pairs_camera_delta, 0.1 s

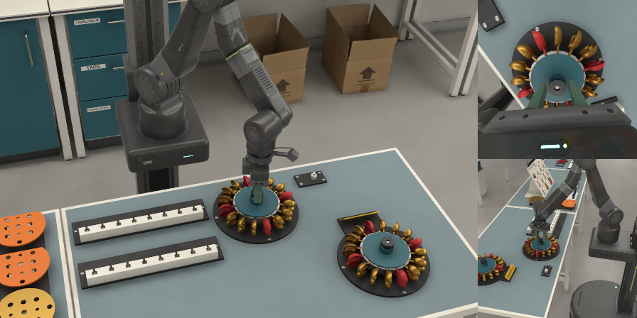R 51 92 1802, -4 76 65, 0 65 -76, 44. Base. Camera 1313, 3 -76 -65

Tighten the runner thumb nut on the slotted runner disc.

position x=+0 y=+0 z=+0 rotation rx=+1.1 ry=-21.7 rz=-19.0
